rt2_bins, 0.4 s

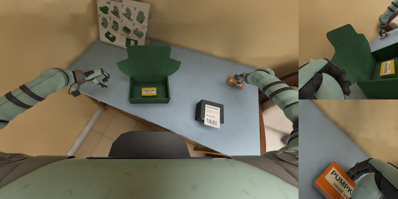R 525 -601 764, 1 -3 -100, 80 -60 3, 53, tips 13 6 104, 18 72 105, 3 72 105. L 437 212 902, 9 -44 -89, -64 66 -39, 9, tips 13 -6 104, 16 -26 76, 5 -28 75. Base. Head 0 57. Camera 129 -1 1338, 42 0 -91, 0 -100 0

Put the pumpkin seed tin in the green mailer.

0 127 135 152 128 128 130 138 128 129 128 127 127 128 129 126 128 128 128 128 128 128 128 226 128 128 128 128 128 128 128 128 128 128 128 128 128 128
